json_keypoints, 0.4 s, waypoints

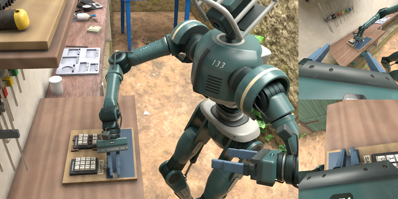R 523 56 41, 21 66 -72, 95 -31 -1, 14. L 355 388 357, 52 -80 -30, -82 -37 -44, 110. Base. Camera 766 733 900, -39 -70 -60, -88 47 3
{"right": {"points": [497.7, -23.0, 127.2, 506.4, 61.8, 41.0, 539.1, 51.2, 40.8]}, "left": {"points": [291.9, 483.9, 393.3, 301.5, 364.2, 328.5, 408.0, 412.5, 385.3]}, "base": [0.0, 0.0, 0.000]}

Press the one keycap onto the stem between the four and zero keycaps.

{"right": {"points": [484.9, -39.9, 160.1, 514.2, 39.2, 73.6, 539.4, 24.4, 73.5]}, "base": [-0.1, -0.1, 0.000]}
